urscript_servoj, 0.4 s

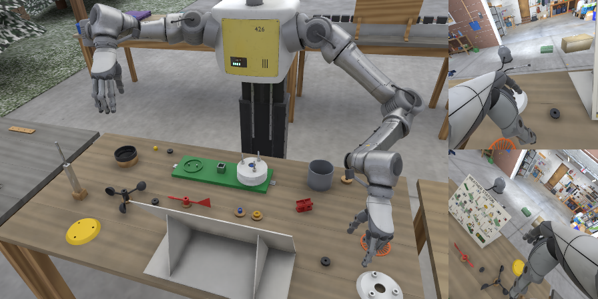R joints 53 82 -30 132 76 -78 49, 565 -299 414, 0 0 -100, 97 26 0, 104, tips 9 -10 133, 25 112 135, 6 113 135, -11 113 131. L joints 16 57 -26 100 37 -53 66, 654 440 85, 12 -33 -94, -91 -42 3, 62, tips 10 2 134, 16 -105 135, 7 -47 80, -11 -44 71. Torso joints 793. Base. Camera 1284 325 847, -75 -30 -59, -32 94 -7
servoj([0.9184, 1.4317, -0.5280, 2.3123, 1.3328, -1.3635, 0.8507]) # right
rq_move(0) # right
set_thumb([0.009, -0.010, 0.133]) # right
set_index([0.025, 0.112, 0.135]) # right
set_middle([0.006, 0.113, 0.135]) # right
set_ring([-0.011, 0.113, 0.131]) # right
servoj([0.2778, 0.9873, -0.4465, 1.7398, 0.6461, -0.9262, 1.1464]) # left
rq_move(102) # left
set_thumb([0.010, 0.002, 0.134]) # left
set_index([0.016, -0.105, 0.135]) # left
set_middle([0.007, -0.047, 0.080]) # left
set_ring([-0.011, -0.044, 0.071]) # left
set_torso([0.793])
set_base([0.000, 0.000, 0.0000])

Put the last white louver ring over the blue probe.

set_middle([0.007, 0.113, 0.135]) # right
servoj([0.3233, 0.8808, -0.4048, 1.5845, 0.4413, -1.0351, 1.3617]) # left
set_thumb([0.010, 0.003, 0.134]) # left
set_middle([0.007, -0.047, 0.079]) # left
